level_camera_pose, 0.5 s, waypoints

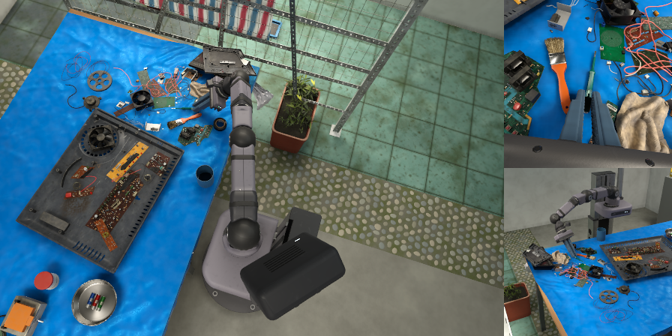R -138 1393 777, -65 76 -4, -7 -1 100, 11. Camera 2151, 7 94 34, 100 -7 0
R465848444435576496493499600011

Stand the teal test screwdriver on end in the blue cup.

R465836444435576495493500600000
